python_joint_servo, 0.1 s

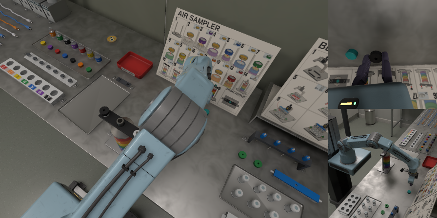R joints 13 59 25 70 -44 66 -12, 705 -3 40, 0 0 -100, -18 98 0, 27. Torso joints 553. Base. Camera 285 -125 664, 45 26 -86, 55 -83 4
arm.servo_j([0.223, 1.032, 0.438, 1.217, -0.769, 1.153, -0.218])
arm.gripper.move(0.027)
torso.move(0.553)
base.move(0.000, 0.000, 0.000)

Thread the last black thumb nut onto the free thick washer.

arm.servo_j([0.281, 0.918, 0.511, 1.360, -0.800, 1.155, -0.404])
arm.gripper.move(0.022)
torso.move(0.552)
